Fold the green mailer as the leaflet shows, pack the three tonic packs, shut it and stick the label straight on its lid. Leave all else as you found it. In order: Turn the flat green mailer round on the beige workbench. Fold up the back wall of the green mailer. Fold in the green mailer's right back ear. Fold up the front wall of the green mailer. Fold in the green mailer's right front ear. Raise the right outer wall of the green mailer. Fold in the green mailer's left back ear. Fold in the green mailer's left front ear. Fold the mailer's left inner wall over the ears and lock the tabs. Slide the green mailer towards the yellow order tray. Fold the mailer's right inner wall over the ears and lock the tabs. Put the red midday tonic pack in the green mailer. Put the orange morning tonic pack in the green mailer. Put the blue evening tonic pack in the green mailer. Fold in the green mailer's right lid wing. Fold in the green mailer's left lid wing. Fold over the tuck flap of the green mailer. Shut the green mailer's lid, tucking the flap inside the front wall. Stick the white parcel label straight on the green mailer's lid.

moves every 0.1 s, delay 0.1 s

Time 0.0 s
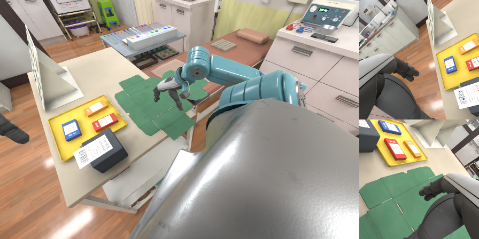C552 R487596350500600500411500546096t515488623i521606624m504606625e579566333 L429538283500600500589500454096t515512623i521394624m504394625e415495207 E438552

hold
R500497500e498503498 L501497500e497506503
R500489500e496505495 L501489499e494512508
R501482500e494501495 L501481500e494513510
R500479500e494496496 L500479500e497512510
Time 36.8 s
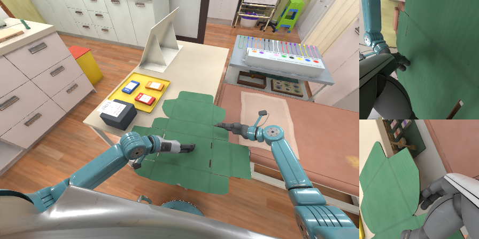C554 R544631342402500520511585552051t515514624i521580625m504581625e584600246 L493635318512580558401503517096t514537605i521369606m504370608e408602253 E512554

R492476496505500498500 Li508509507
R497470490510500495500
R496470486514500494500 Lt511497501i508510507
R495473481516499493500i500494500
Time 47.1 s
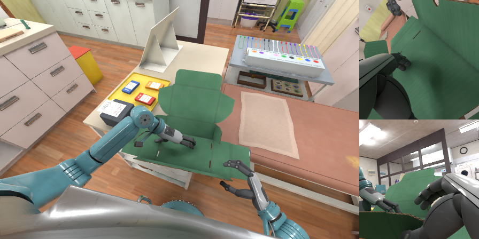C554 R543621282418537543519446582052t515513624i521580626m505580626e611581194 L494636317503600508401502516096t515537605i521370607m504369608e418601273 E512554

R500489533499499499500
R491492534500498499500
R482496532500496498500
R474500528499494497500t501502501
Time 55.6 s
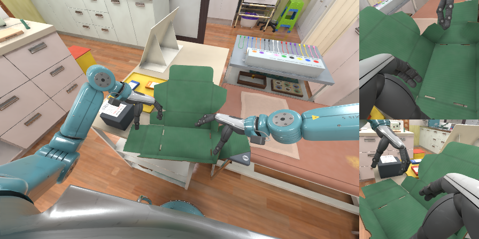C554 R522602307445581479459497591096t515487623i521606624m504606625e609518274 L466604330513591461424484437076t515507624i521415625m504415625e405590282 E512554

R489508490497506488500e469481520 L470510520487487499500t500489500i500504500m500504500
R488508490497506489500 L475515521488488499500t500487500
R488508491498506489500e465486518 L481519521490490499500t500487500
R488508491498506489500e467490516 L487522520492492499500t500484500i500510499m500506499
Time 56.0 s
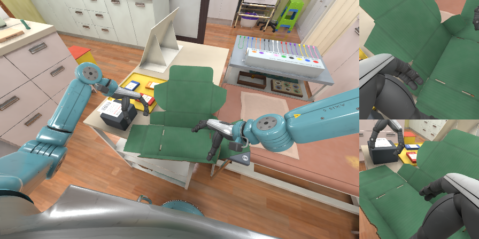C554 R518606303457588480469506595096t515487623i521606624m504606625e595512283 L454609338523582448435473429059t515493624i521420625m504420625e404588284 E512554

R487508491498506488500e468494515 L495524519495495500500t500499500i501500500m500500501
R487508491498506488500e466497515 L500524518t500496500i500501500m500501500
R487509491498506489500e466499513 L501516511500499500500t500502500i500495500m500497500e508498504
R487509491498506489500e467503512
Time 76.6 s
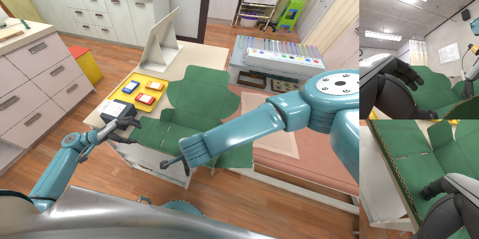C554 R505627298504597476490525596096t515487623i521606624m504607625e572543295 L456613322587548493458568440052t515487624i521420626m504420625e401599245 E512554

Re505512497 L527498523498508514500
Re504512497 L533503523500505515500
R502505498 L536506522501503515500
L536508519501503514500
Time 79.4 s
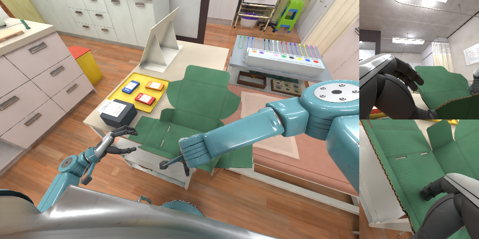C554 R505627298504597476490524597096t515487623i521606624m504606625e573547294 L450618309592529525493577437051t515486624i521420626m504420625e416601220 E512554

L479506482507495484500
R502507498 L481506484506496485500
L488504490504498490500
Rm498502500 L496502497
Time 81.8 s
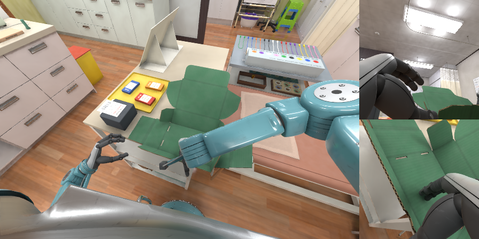C554 R505627297504597476490524596096t515487623i521606624m504607626e573547294 L445617309595518524498583445051t515486624i521420626m504420625e414602226 E512554

R502503499 L515488528502512515500
L517490526502511515500
Rm499501500 L523495521502511516500
Rm499500500 L530500516503511516500
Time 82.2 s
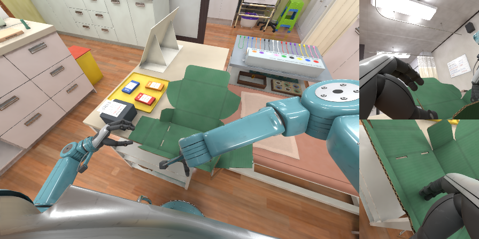C554 R505627297504597475490525596096t515487623i521606624m504608626e573546294 L452614319592539509470581450051t515486624i521420626m504420625e406601239 E512554

L533503512503511516500
L534504510502511515500
Rm499500500 L534506507502511515500
L533508502502511516500
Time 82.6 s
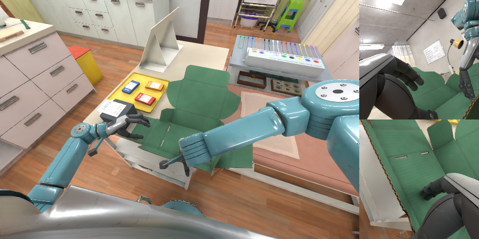C554 R505627297504597475490525596096t515487623i521606624m504608625e573546294 L467616324579561494442572462051t515486624i521420626m504420625e404600251 E512554

Rm499499500 L532511495503511516500e496495521
L532513490503512515500
L531514487502511515500
L529513487502510514500
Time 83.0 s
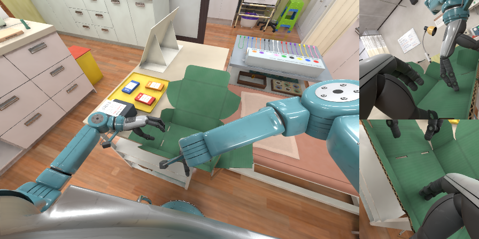C554 R505627297504597475490526596096t515487623i521606624m504607625e573547294 L478621321564576486424559474051t515486624i521420626m504420625e404599259 E512554

L523513486502507509500
Rm499498501 L516512486501503504500
L508508485500501501500
L502504485500500500500
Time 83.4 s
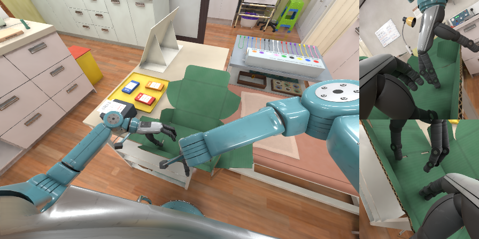C554 R505627297504597475490526596096t515487623i521606624m504607625e573547294 L487627314553583482415550482051t515486624i521420626m504420625e406600260 E512554

L499502487500495500500
L499502489499490500500t501502500
L500502489499487500500t501503500
L501501489500487500500t502504501
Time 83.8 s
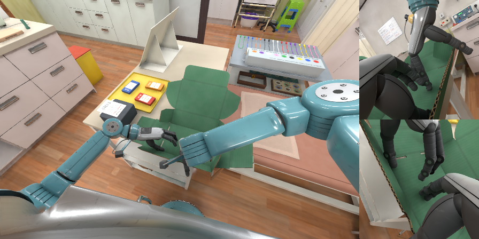C554 R505627297504597475490526596096t515487623i521606624m504604626e573547294 L487627310554583489418550472048t514483624i521420626m504420625e403600251 E512554

L501501489500487500500t502505501
Rm499503500 L501501490499487500500t503506501
Rm499505500 L501502494499491499500t503506500
Rm499506499 Lt504506500
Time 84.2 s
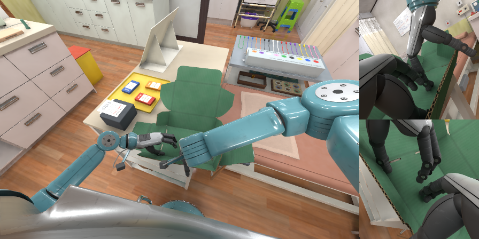C554 R505627297504597474491526596096t515487623i521606624m504601626e573547294 L487627307555583497423550460049t513484625i521420626m504420625e402599241 E512554

Rm499508499 L500502499t504506500
Rm499509499 Lt504506500
R501502500499500500500m499510499 Lt504506500
Rm499510499 Lt505506500
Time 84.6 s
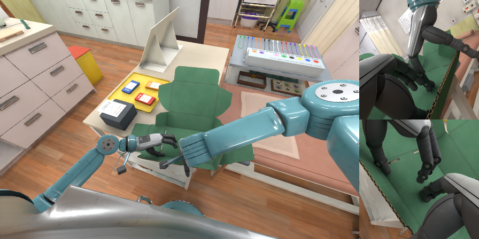C554 R505627297504596474490526596096t515488623i521606624m504602626e573547294 L487627307556583498424550459050t514485624i521420626m504420625e402599241 E512554

Rm499511499 Lt505506500
Lt505506500
Rm499511498 Lt505506500
hold
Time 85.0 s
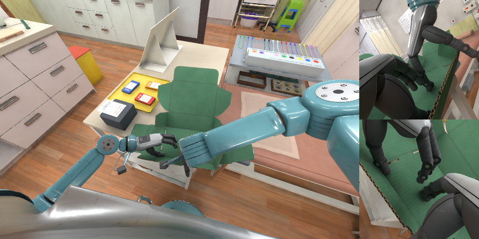C554 R505627297504597474490526596096t515488623i521606624m504605626e573547294 L487627307556583498424550459051t515486624i521420626m504420625e403599241 E512554

Rm499510498
Lt504506501
L499501500
R501504501 L495497505
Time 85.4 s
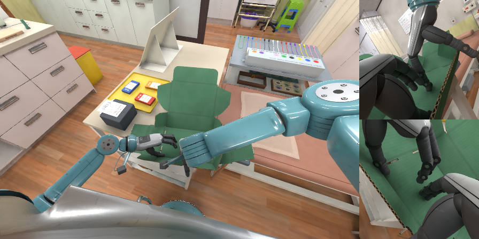C554 R505627297504597474490526596096t515488623i521606624m504608625e573547294 L487627307556583498424550459052t516487624i521420626m504420625e402599241 E512554

R501506500 L489493511497499498500
R501507500m500506499 L480491514493497494500
R501508500 L473492513490495490500t498498500
Rm500506500 L469494512489494487500t497496500
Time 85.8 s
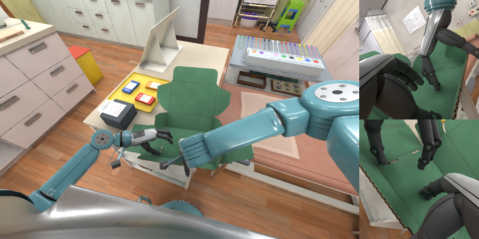C554 R505628297504597476490524596096t515487623i521606624m503607624e573547294 L480623311562578493430552452057t519492625i521420626m504420625e400598242 E512554

L468494511488493487500t497495500
L468495509487493487500
Rm501507500 L468496505488494487500
Rt501501500 L467499496488494487500
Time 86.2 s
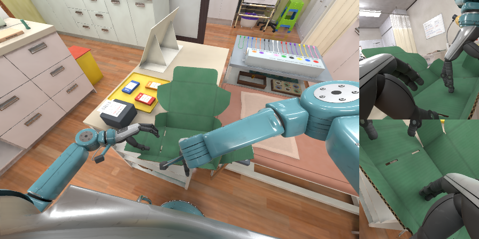C554 R505628298504597476490524597096t515487623i521606624m503607625e573547294 L467620314577562488446555436052t516487625i521420626m504420625e399597239 E512554

Rm501507500 L467501487488494487500
L472506480487494487500
L480511478487494487500
L492515478489494489500
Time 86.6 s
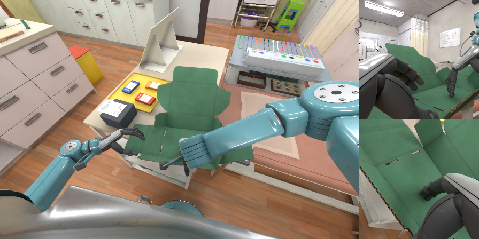C554 R505628298504597477491524597096t516488623i521606624m504606625e573547294 L456621307589544486463550422052t516487625i521420626m504420625e400596229 E512554

Rm501507500 L504515481491495491500
L520508490494497494500
L530499500
L523489514
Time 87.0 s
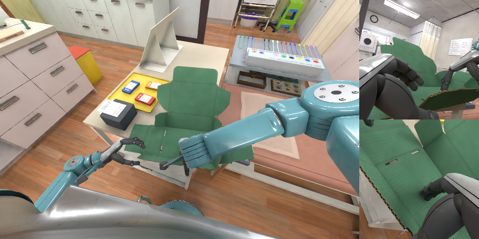C554 R505628298504597477491524597096t516488623i521606624m504606625e573547294 L462624302593534487471546416052t516487625i521420626m504420625e406598223 E512554

L510484524
Rm501507500 L508484527
L514487527
L522491524t500498499
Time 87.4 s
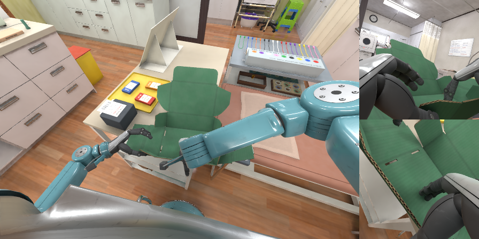C554 R505628298504597477491524597096t516488623i521606624m504606625e573547294 L468618312593534487471546416053t515489625i521420626m504420625e405600231 E512554

L527495519
Rm501507500 L531500511t500497499
L533504503e512506506
L532509496t500497500
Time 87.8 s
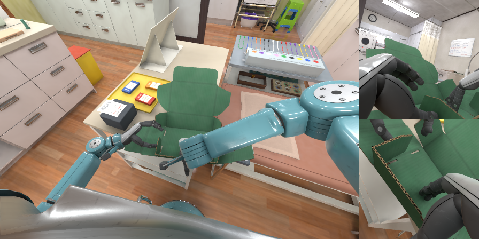C554 R505628298504597477491524597096t516488623i521606624m504606625e573547294 L480617317593534487471546416052t515487624i521420626m504420625e410603237 E512554

L528511491
L518508493
L504502497501500500500
L484492501505497497500t500501500
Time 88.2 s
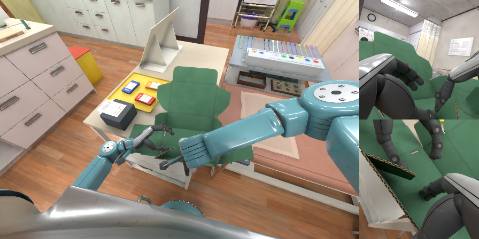C554 R505628298504597477491524597096t516488623i521606624m504606625e573547294 L488620314593534487471547417049t515484624i521420626m504420625e414604235 E512554

Rm501508500 L467486501509495494500
L459491500511493493500t500502501
L458499501512493493500
Rm501508499 L457507499512493493500t500501500
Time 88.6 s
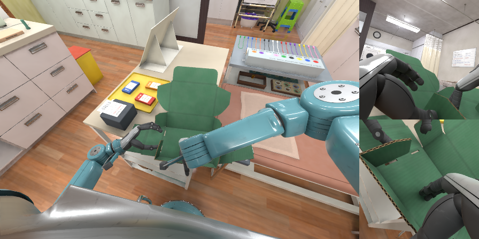C554 R505628298504597477491523597096t516488623i521606624m504606626e573547294 L470616315597526502485563424051t515486625i521420626m504420625e415604230 E512554

L455510496512493492500
L454509492512494492500
L454506489512494493500
L454505487512493493500
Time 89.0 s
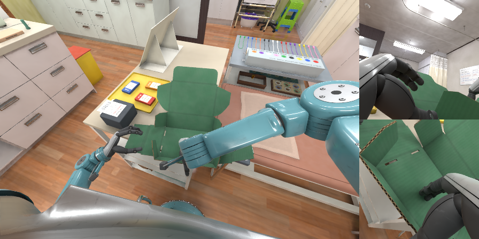C554 R505628298504597477491524597096t516488623i521606624m504606626e573547294 L453619312598515514497575434051t515486624i521420626m504420625e417604229 E512554

L458505488511494493500e494499504
L473503493507496496500
hold
Rm501508499
